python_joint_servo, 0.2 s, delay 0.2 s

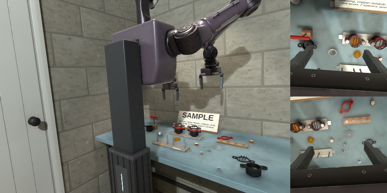R joints -51 142 52 115 -66 21 161, 441 -178 349, 0 0 -100, 0 -100 0, 110. L joints 112 29 -129 100 -60 14 159, 486 152 260, 0 0 -100, 0 -100 0, 110. Torso joints 883. Base. Camera -603 -562 439, 74 66 -11, 66 -75 -7
right.servo_j([-0.897, 2.475, 0.901, 2.004, -1.156, 0.373, 2.811])
right.gripper.move(0.110)
left.servo_j([1.963, 0.498, -2.245, 1.751, -1.041, 0.252, 2.775])
left.gripper.move(0.110)
torso.move(0.883)
base.move(0.000, 0.000, 0.000)

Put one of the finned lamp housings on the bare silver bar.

right.servo_j([-0.898, 2.476, 0.901, 2.003, -1.156, 0.373, 2.811])
left.servo_j([1.963, 0.498, -2.246, 1.750, -1.041, 0.252, 2.775])
